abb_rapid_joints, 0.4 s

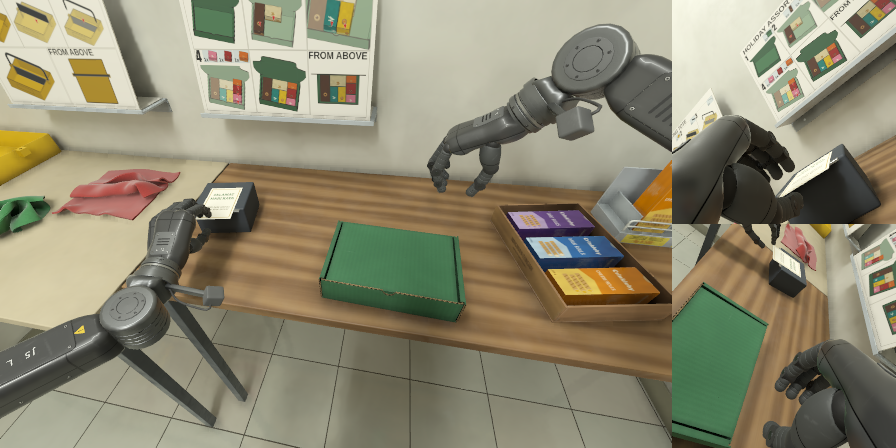R joints 106 32 -79 72 111 -74 -38, 597 -105 185, 7 -1 -100, 22 98 0, 31, tips 15 24 124, 21 70 125, 4 70 125, -12 70 121, -28 73 109. L joints 8 70 -20 126 -37 -52 98, 532 372 91, 82 15 -55, -54 -10 -84, 21, tips 15 -29 124, 21 -65 125, 4 -65 125, -13 -65 122, -27 -68 109. Torso joints 188. Base. Head 11 34. Camera 159 18 476, 72 15 -67, 18 -98 -3
T_ROB_R: MoveAbsJ [106.3,32.4,-79.4,72.0,110.9,-73.7,-38.4], vmax, fine, tool0;
T_ROB_R: g_MoveTo 31.5;
T_ROB_R: Set_thumb [15.1,23.7,124.1];
T_ROB_R: Set_index [21.2,70.1,125.0];
T_ROB_R: Set_middle [4.3,70.2,125.3];
T_ROB_R: Set_ring [-12.5,70.2,121.3];
T_ROB_R: Set_little [-27.7,72.7,108.7];
T_ROB_L: MoveAbsJ [8.1,70.0,-19.9,126.3,-36.5,-51.8,98.2], vmax, fine, tool0;
T_ROB_L: g_MoveTo 21.0;
T_ROB_L: Set_thumb [14.9,-28.8,124.5];
T_ROB_L: Set_index [20.9,-64.5,125.0];
T_ROB_L: Set_middle [3.5,-65.0,124.8];
T_ROB_L: Set_ring [-12.7,-64.9,121.8];
T_ROB_L: Set_little [-27.1,-67.7,109.2];
Set_torso [187.6];
Set_base [0.0,0.0,0.0];
Set_head [10.7,33.6];

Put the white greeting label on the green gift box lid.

T_ROB_R: g_MoveTo 31.3;
T_ROB_R: Set_thumb [15.4,23.4,123.9];
T_ROB_R: Set_index [21.1,69.3,125.2];
T_ROB_R: Set_ring [-12.5,70.7,121.4];
T_ROB_R: Set_little [-27.8,72.5,108.7];
T_ROB_L: MoveAbsJ [8.7,69.4,-20.3,126.2,-36.3,-51.8,97.5], vmax, fine, tool0;
T_ROB_L: g_MoveTo 21.1;
T_ROB_L: Set_thumb [14.8,-29.2,124.5];
T_ROB_L: Set_index [20.9,-64.6,125.0];
T_ROB_L: Set_middle [3.5,-65.2,124.9];
T_ROB_L: Set_little [-27.0,-67.6,109.1];
Set_base [0.1,0.0,0.0];
